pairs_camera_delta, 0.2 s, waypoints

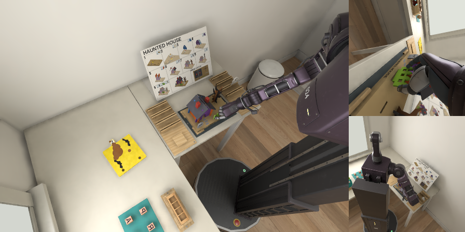R 251 -13 1024, -39 8 92, -75 54 -37, 34, tips 11 11 104, 14 77 105, 5 38 53, -9 36 47, -18 35 43. Base. Camera 921, 3 -51 -86

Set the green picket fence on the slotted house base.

position x=-1 y=+1 z=-1 rotation rx=-0.6 ry=-0.9 rz=+4.4 grip=-14 thumb thumb_x=+6 thumb_y=+37 thumb_z=-11 index index_x=+3 index_y=-48 index_z=-14 middle middle_x=+0 middle_y=+0 middle_z=+0 ring ring_x=+0 ring_y=+0 ring_z=+0 little little_x=+1 little_y=-1 little_z=+1 | base forward=+0 left=+0 turn_left=+0.0
